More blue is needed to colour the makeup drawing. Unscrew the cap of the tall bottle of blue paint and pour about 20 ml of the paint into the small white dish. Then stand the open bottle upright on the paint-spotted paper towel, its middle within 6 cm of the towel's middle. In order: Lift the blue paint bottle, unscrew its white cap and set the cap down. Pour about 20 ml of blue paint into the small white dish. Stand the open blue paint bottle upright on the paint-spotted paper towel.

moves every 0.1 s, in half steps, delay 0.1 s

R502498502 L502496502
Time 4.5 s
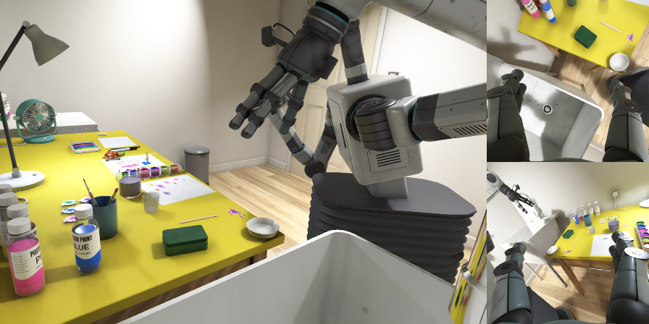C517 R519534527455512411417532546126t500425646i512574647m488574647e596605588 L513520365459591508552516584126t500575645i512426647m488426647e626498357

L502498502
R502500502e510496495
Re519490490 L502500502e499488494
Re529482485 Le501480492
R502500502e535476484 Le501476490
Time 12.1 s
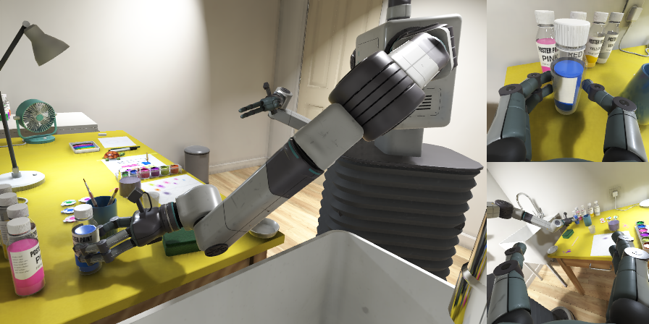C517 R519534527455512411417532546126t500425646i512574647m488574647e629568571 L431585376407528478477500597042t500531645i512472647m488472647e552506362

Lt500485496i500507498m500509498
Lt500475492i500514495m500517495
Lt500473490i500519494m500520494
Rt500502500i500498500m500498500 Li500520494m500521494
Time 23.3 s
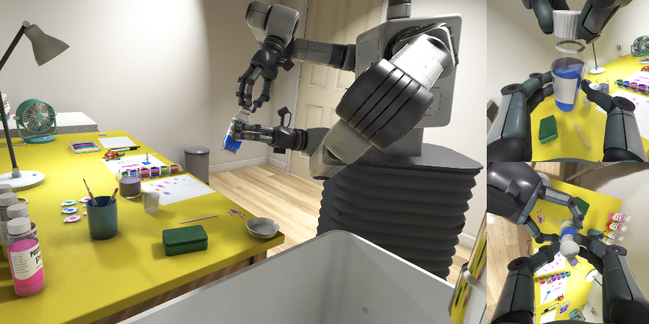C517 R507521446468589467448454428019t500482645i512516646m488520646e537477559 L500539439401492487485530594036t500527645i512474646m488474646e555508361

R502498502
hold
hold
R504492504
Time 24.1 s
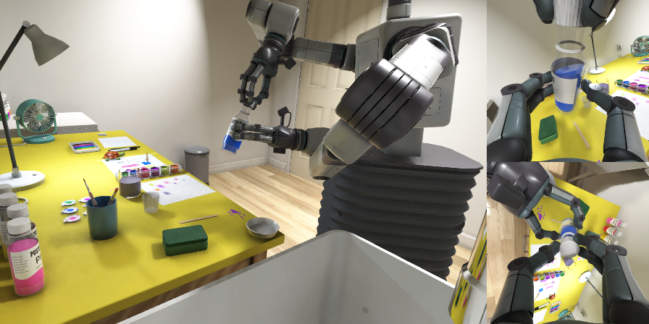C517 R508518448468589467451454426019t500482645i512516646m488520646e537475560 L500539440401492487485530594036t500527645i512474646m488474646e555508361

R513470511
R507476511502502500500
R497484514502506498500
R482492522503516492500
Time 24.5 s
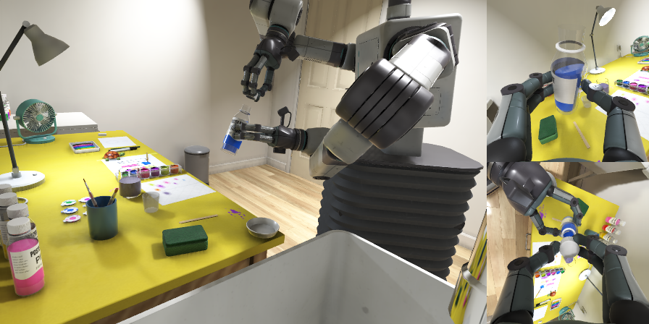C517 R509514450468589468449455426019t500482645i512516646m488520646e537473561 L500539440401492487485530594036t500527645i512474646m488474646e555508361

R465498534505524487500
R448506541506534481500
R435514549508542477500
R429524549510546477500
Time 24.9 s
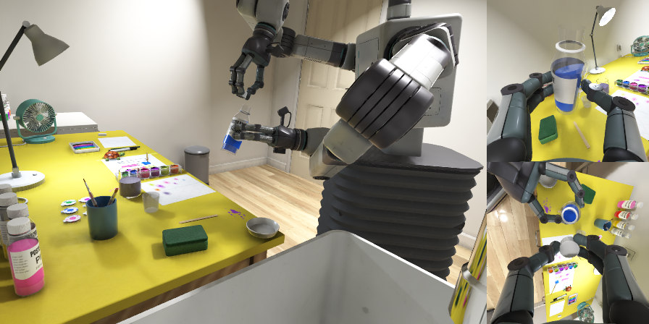C517 R499515458474594479428466439019t500482645i512516646m488520646e537473561 L500539440401492487485530594036t500527645i512474646m488474646e555508361

R434532545510544477500
R446550538508538481500
R461568528506532483500t500523490i500484494m500479492
R475586515505526487500
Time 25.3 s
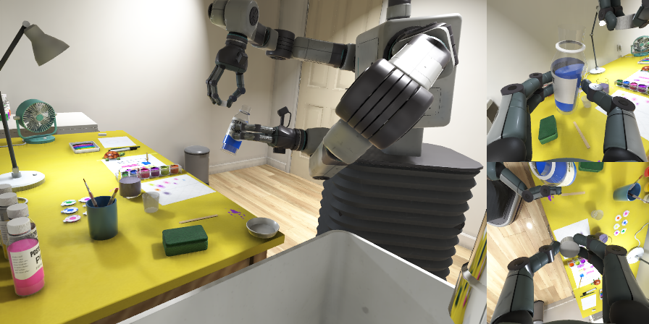C517 R487526466484598491410482461019t500482645i512516646m488520646e536477556 L500539440401492487485530594036t500527645i512474646m488474646e555508361

R484598506503520492500
R490608503503518492500
R492606503503516492500
R492608503503516492500
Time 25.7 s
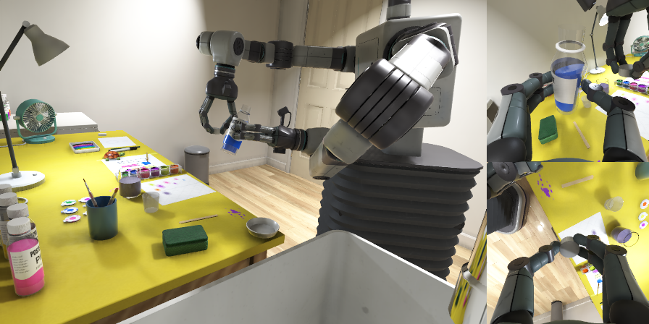C517 R484548467491599495404490474019t500482645i512516646m488520646e536487551 L500539440401492487485530594036t500527645i512474646m488474646e555508361

R494610501503516492500
R494610501503518492500
R494606501503516494500
R494604503501514494500
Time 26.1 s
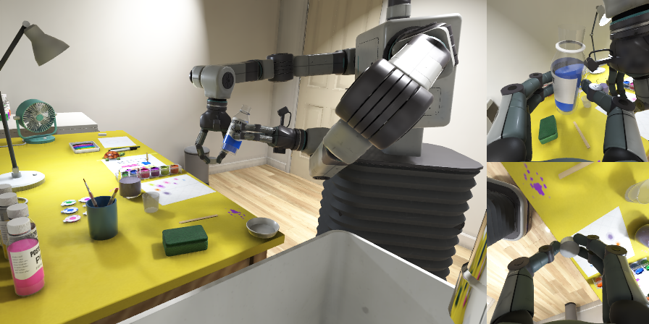C517 R482572466497600499401497485019t500482645i512516646m488520646e538499543 L500539439401492487485530594036t500527645i512474646m488474646e555508361

R494596503502512496500
R496584504502510498500
R500568502
R502550502500502500500
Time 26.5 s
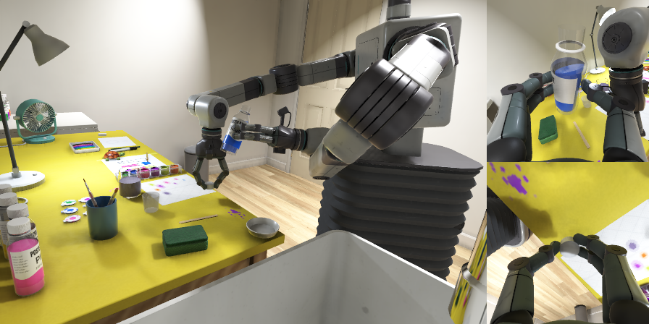C517 R481591467500600500400500492019t500482645i512516646m488520646e541508535 L500539439401492487485530594036t500527645i512474646m488474646e555508361

R502534502
R502516502
R502506502
R504500502
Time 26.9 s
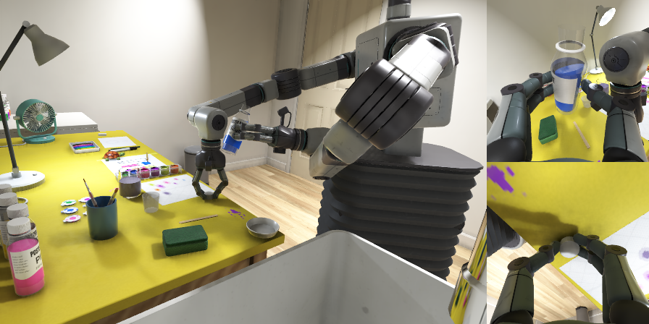C517 R481596467500600500400500492019t500481645i512516646m488520646e543510533 L500539440401492487485530594036t500527645i512474646m488474646e555508361

hold
hold
R502496502
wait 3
R504498502t500514495i500490497m500487496
Rt500502499i500498499m500498499
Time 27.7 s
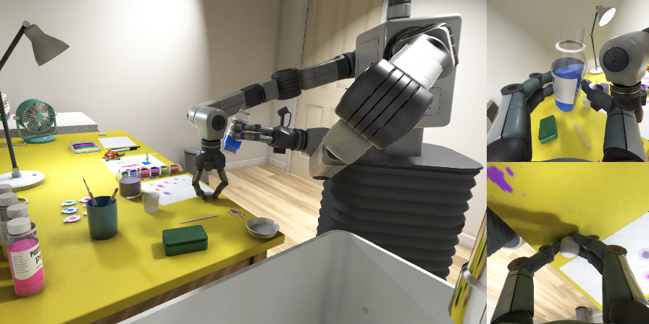C517 R481596467500600500400500492020t500481645i512516646m488520646e543510533 L500539440401492487485530594036t500527645i512474646m488474646e555508361

Rt500499500i500501500m500501500
Rt500499500i500501500m500501500
Rt500498500i500502500m500502500
R504496502t500498500i500502500m500502500
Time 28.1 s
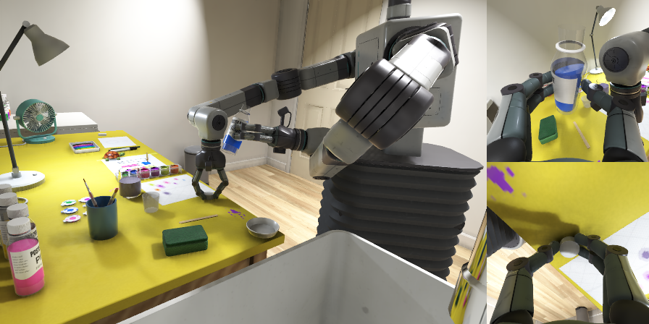C517 R481596467500600500400500492023t500480645i512518646m488522646e543510533 L500539440401492487485530594036t500527645i512474646m488474646e555508361

R504490502t500492500i500509500m500508500
R502482502t500484500i500517500m500515500
R502466500498500500500t500484500i500518500m500516500
R502452496494502499500i500512500m500509500
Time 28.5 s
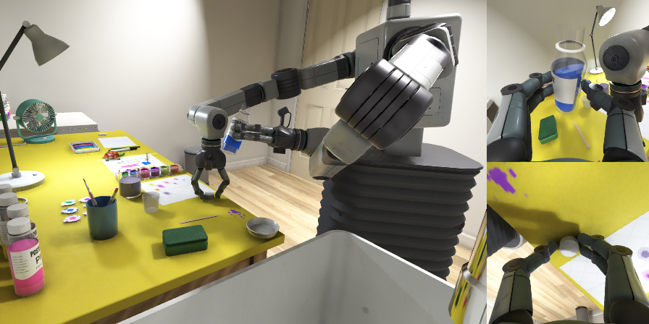C517 R481594466500600500400500492045t500468645i512529646m488532647e542509534 L500539440401492487485530594036t500527645i512474646m488474646e555508361

R501436490490504499500
R500426482486508499500
R497412472480510500500 L504500502504500500500
R499410466474512499500 L506502501510498499500
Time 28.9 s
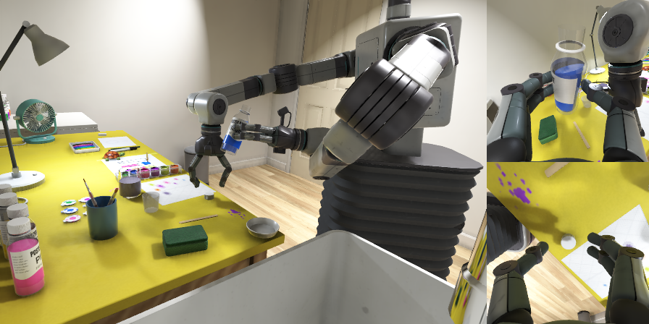C517 R480580463500600492400500496060t500461645i512538646m488538647e539504540 L500539440401492487485530594036t500527645i512474646m488474646e555508361

R496408460470514499500 L510508501516498496500
R496408456468516499500 L514514501523498494500
R495414454466516499500 L520518500531496493500
R497414450464516500500 L522522500539494492500
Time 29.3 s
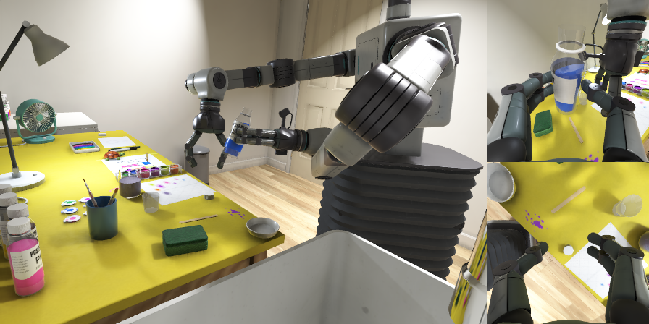C517 R479562453499596471400501507060t500461645i512538646m488538647e538500545 L502542439401497485485517597036t500527645i512474646m488474646e556511361

R498426456466516499500 L524526500543494490500e520524496
R498434460470514499500 L524528500545496489500e527524491
R499452472478510500500 L526530497545496489500e525516491
R500468482486506499500 L524530498545496489500
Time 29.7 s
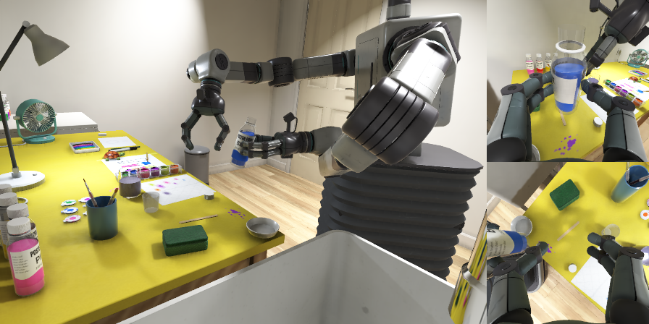C517 R478547444495587450402504517060t500461645i512538646m488538647e538501548 L507549439402509482481487597036t500527645i512474646m488474646e560515360

L524532500543496490500
R502494500 L524536500543494490500
L522538500541494492500
L522540500541496492500
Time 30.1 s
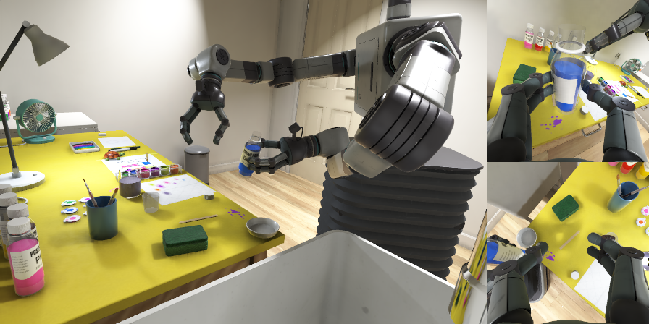C517 R477545442494585447402505518060t500461645i512538646m488538647e538501548 L511557438404522484476459588036t500527645i512474646m488474646e564517358

L520542498539496490500
L520542498537496490500
L520542498535496492500
L520540498535496492500
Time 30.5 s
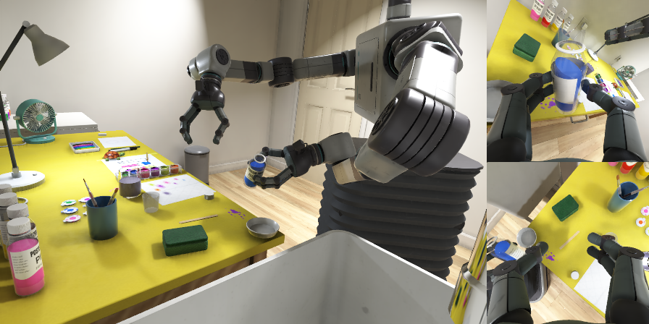C517 R477545442494585447402505518060t500461645i512538646m488538647e538501548 L515567438406532489470438572036t500527645i512474646m488474646e569517356

L518534498531498493500
L514526499523498494500
L510518501518498496500
L506510501512498497500
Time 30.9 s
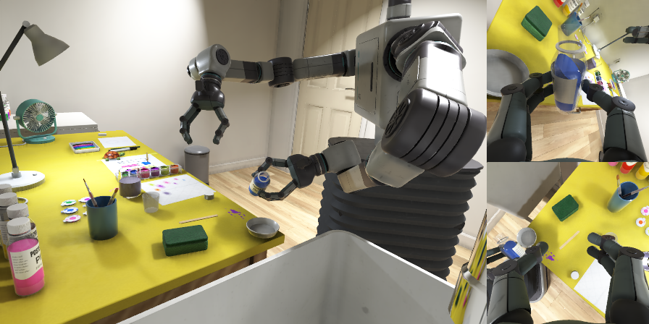C517 R477545442494585447402505518060t500461645i512538646m488538647e538501548 L518574437408539494465426557036t500527645i512474646m488474646e572516354

L504504502
hold
hold
hold
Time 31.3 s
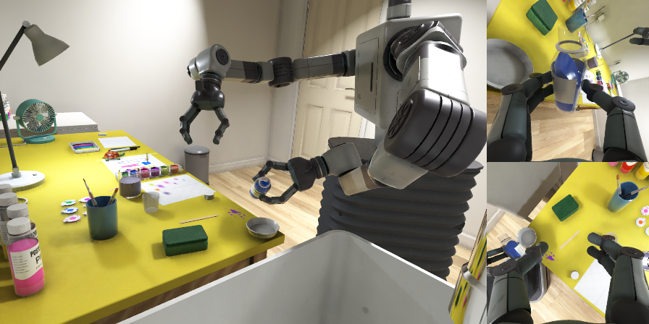C517 R477545442494585447402505518060t500461645i512538646m488538647e538501548 L519576437408540495464424554036t500527645i512474646m488474646e572516354

hold
hold
hold
hold
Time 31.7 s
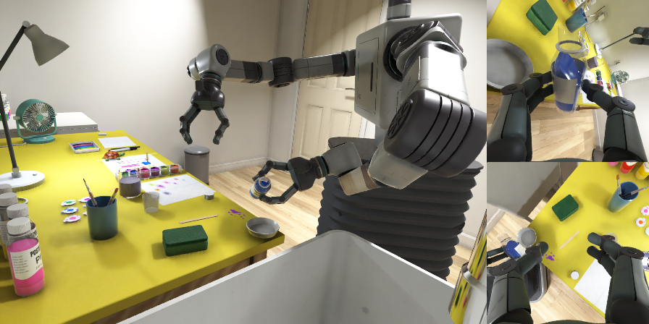C517 R477545442494585447402505518060t500461645i512538646m488538647e538501548 L519576437408540495464424554036t500527645i512474646m488474646e572516354

hold
hold
hold
L504498500508500501500e498490496
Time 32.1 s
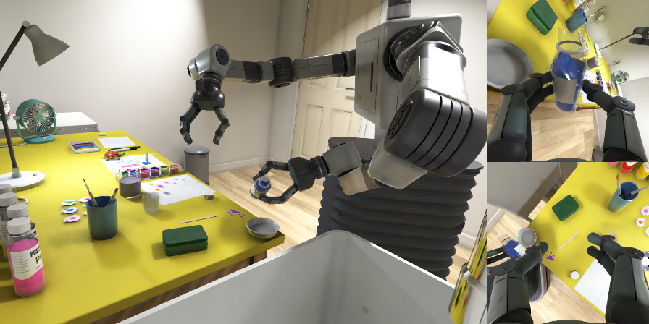C517 R477545442494585447402505518060t500461645i512538646m488538647e538501548 L519576437408540495464424554036t500527645i512474646m488474646e572516354

L506498499516500502500
L504502502522500504500
L504504504526500503500
L502506504528500503500
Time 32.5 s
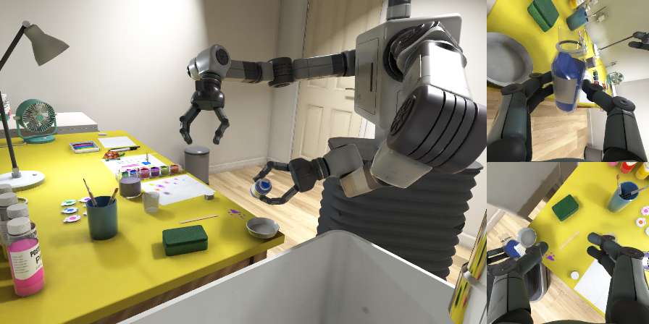C517 R477545442494585447402505518060t500461645i512538646m488538647e538501548 L519577437408539500465417545036t500527645i512474646m488474646e573514352

L502508504528500503500
L502510504526500503500
L502510504526500503500
L502508504526500503500
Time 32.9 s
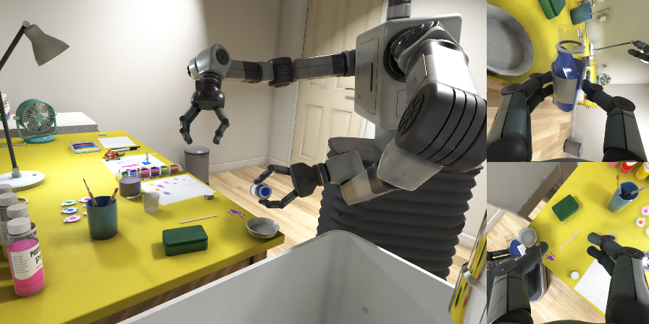C517 R477545442494585447402505518060t500461645i512538646m488538647e538501548 L519579438407536507467409527036t500527645i512474646m488474646e575514351

L502506504522502504500
L502504500518502502500
L502504500514500503500
L502502500512500501500
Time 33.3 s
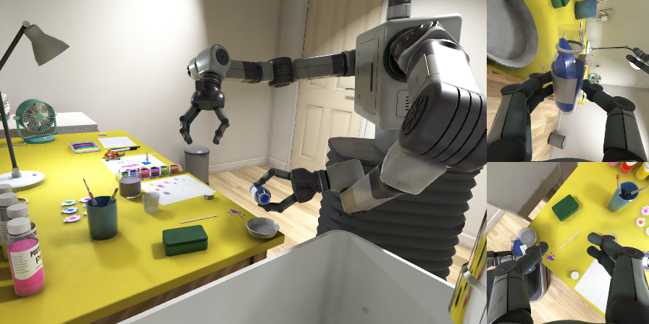C517 R477545442494585447402505518060t500461645i512538646m488538647e538501548 L519581438406532513469406512036t500527645i512474646m488474646e576513351

L502502502510500501500
L502500502506500501500
L502500502506500501500
hold
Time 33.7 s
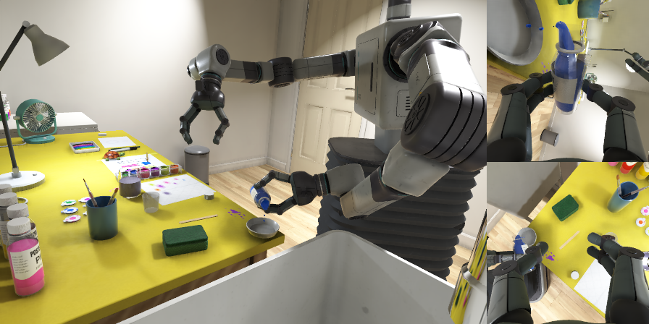C517 R477545442494585447402505518060t500461645i512538646m488538647e538501548 L519582438406531515470405506036t500527645i512474646m488474646e576513351

hold
hold
hold
hold
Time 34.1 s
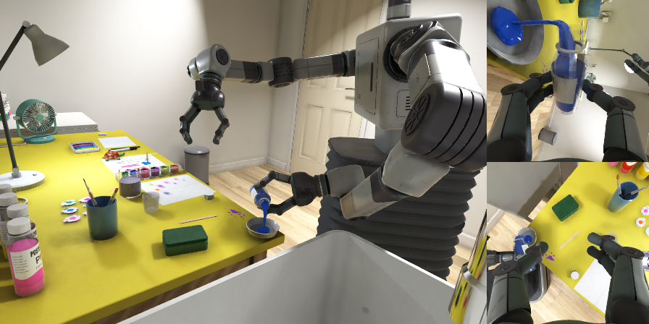C517 R477545442494585447402505518060t500461645i512538646m488538647e538501548 L519582438406530516470405505036t500527645i512474646m488474646e576513351

hold
hold
hold
hold
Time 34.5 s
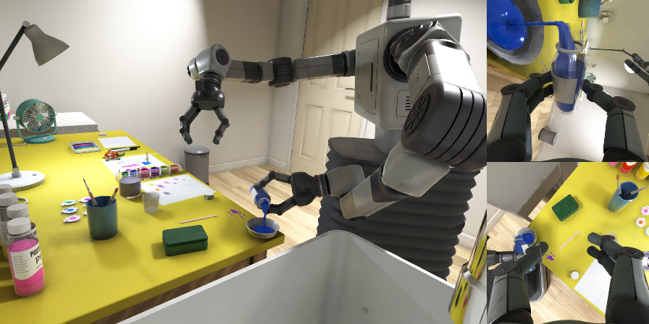C517 R477545442494585447402505518060t500461645i512538646m488538647e538501548 L519582438406530516470405505036t500527645i512474646m488474646e576513351

hold
hold
hold
hold
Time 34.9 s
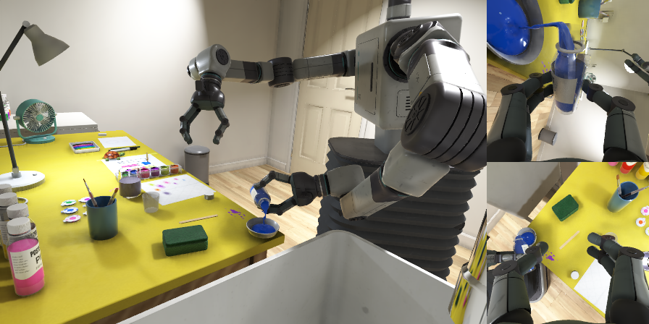C517 R477545442494585447402505518060t500461645i512538646m488538647e538501548 L519582438406530516470405505036t500527645i512474646m488474646e576513351

hold
L502496502498500500500
L502490502488500499500
L500484504476500498500
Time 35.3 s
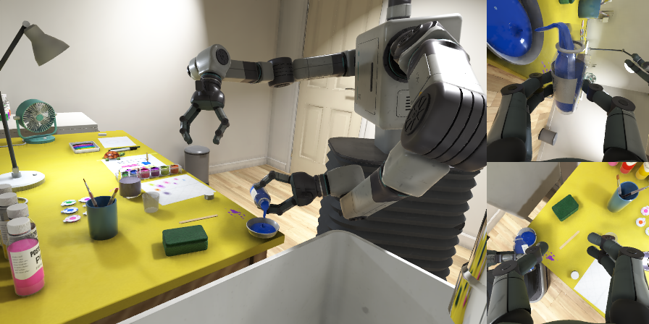C517 R477545442494585447402505518060t500461645i512538646m488538647e538501548 L519582438406531515470405506036t500527645i512474646m488474646e576513351

L500478502466500497500
L502478502461500496500
L504478500459500496500e487502507
L504480498459500496500e483502508
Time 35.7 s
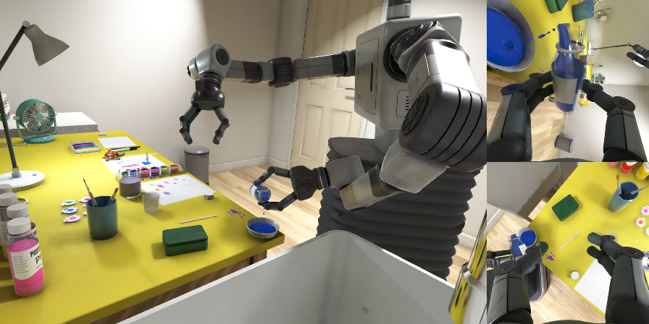C517 R477545442494585447402505518060t500461645i512538646m488538647e538501548 L519579438407536507467410529036t500527645i512474646m488474646e574514352

L504482496463500496500
L504486496467498495500
L502488496476498498500
L502490498484500500500
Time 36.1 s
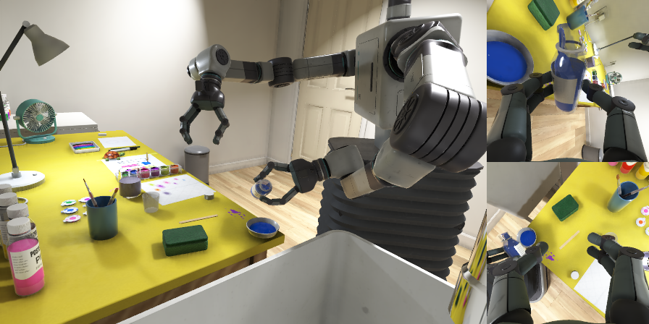C517 R477545442494585447402505518060t500461645i512538646m488538647e538501548 L519576437408540497465422551036t500527645i512474646m488474646e572515353

L502494500492500499500
hold
L502496502
hold
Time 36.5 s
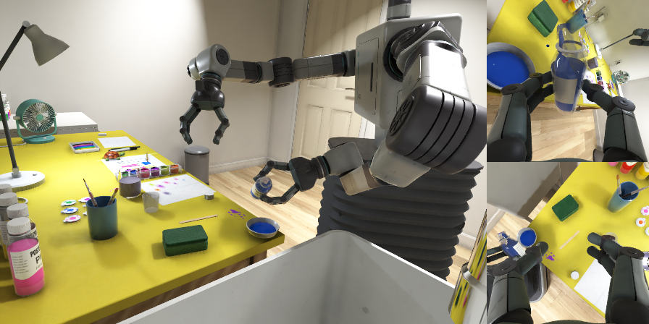C517 R477545442494585447402505518060t500461645i512538646m488538647e538501548 L519576436408540495464425555036t500527645i512474646m488474646e572515353

hold
hold
hold
hold
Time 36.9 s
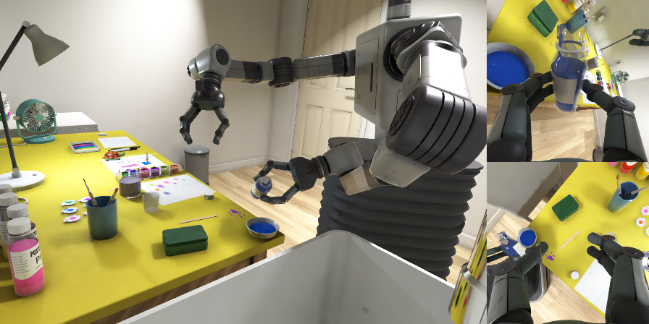C517 R477545442494585447402505518060t500461645i512538646m488538647e538501548 L519575436408540495464424555036t500527645i512474646m488474646e572515353

hold
hold
hold
L491494509494504503500
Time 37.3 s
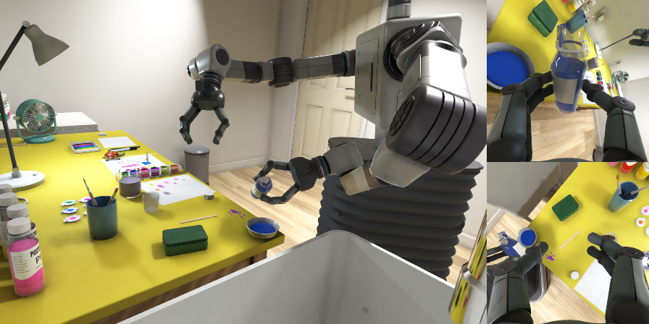C517 R477545442494585447402505518060t500461645i512538646m488538647e538501548 L519575436408540495464424555036t500527645i512474646m488474646e572515353

L476490521488506503500
L453486535480512504500
L434482547470516505500
L418478559462522506500
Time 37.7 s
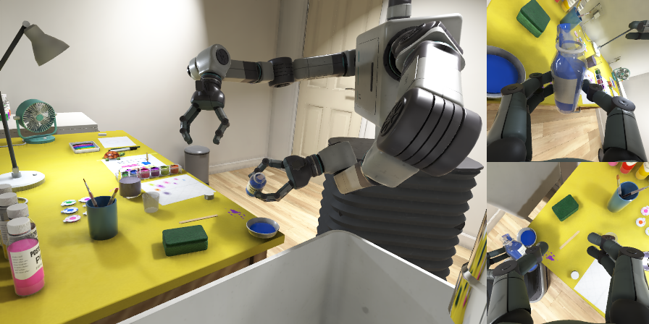C517 R477545442494585447402505518060t500461645i512538646m488538647e538501548 L512574441407537497469430565036t500527645i512474646m488474646e566518357

L406476568459524508500e434504545
L399478573457526508500
L397482573457526508500
L401494570460524506500
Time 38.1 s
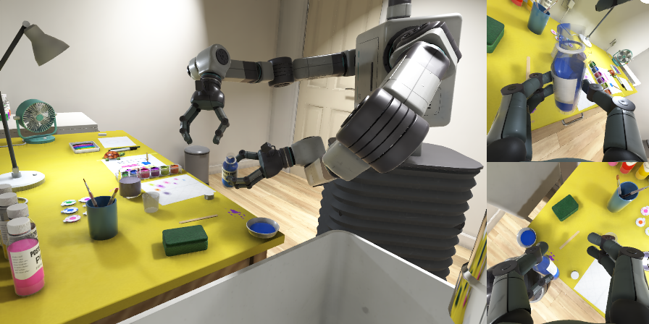C517 R477545442494585447402505518060t500461645i512538646m488538647e538500548 L492570455405532502486452587036t500527645i512474646m488474646e553518367

L401502570462524506500
L402512568462522506500e440496564
L402518568465522508500e441494570
L406524566466520505500
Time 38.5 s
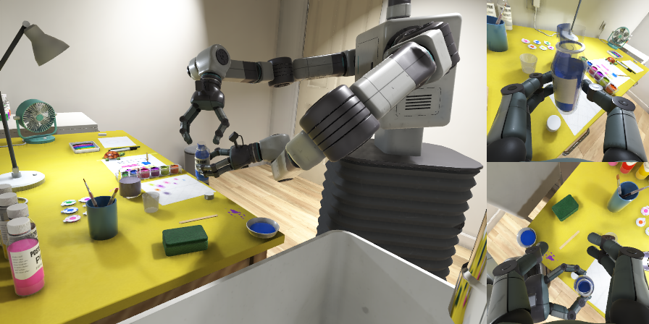C517 R477545442494585447402505518060t500461645i512538646m488538647e538501548 L470572470405529509503478598036t500527645i512474646m488474646e540518381

L418528559470518505500
L436534547476514504500
L461538530484510502500
L482536516
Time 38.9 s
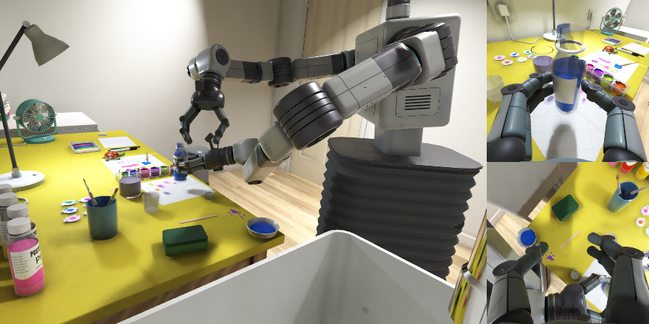C517 R477545442494585447402505518060t500461645i512538646m488538647e538501548 L453579481405528514514498599036t500527645i512474646m488474646e534519393

L495528507
L502518502
L502506502
L502500502498500500500
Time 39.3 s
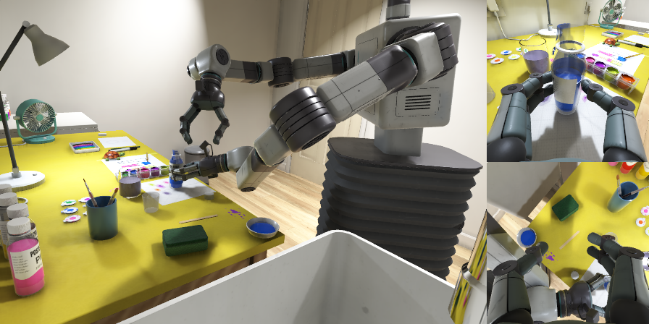C517 R477545442494585447402505518060t500461645i512538646m488538647e538501548 L452585483405528515516500599036t500527645i512474646m488474646e534521396

hold
hold
L502496500
hold
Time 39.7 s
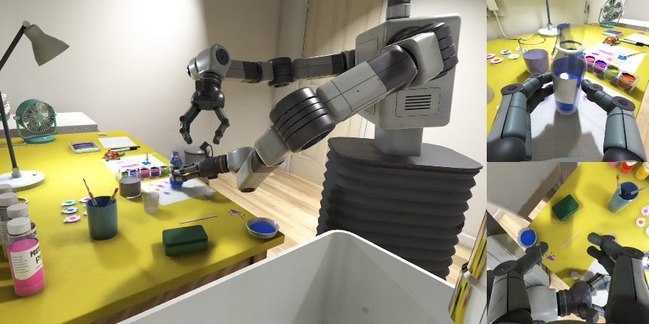C517 R477545442494585447402505518060t500461645i512538646m488538647e538501548 L452585483405528515516501599036t500527645i512474646m488474646e534521396

hold
hold
L502496500
hold
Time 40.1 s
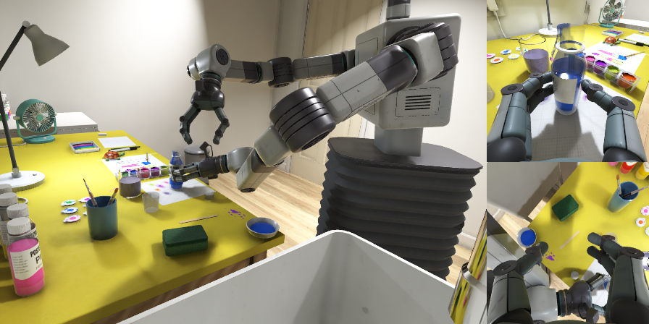C517 R477545442494585447402505518060t500461645i512538646m488538647e538501548 L452585482405528515516501599036t500527645i512474646m488474646e534521396

hold
hold
hold
hold
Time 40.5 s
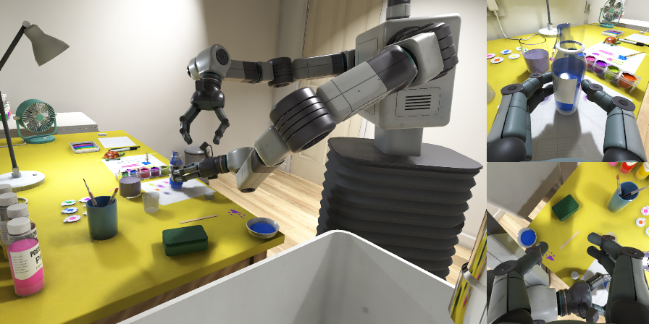C517 R477545442494585447402505518060t500461645i512538646m488538647e538501548 L452585482405528515516500599036t500527645i512474646m488474646e534521395

hold
hold
hold
hold
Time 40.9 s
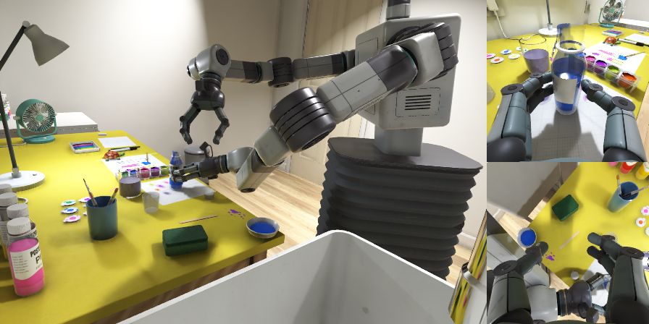C517 R477545442494585447402505518060t500461645i512538646m488538647e538501548 L452585482405528515516500599036t500527645i512474646m488474646e534521395

hold
Lt500479493i500516495m500516495
Lt500492498i500506499m500506499
Lt500501500i500499500m500499500
